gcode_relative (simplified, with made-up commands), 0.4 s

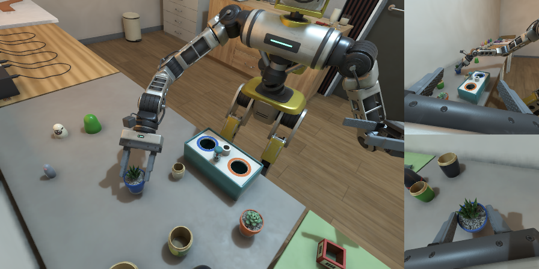R 645 -140 70, 71 37 -60, 46 -89 0, 59. L 316 293 277, 37 -93 -7, -89 -33 -33, 110. Base. Camera 854 175 572, -64 -36 -68, -57 81 10

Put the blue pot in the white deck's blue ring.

T1 G91 G1 X-44.8 Y16.5 Z40.7 A0.0 B0.1 C5.9 S54.1
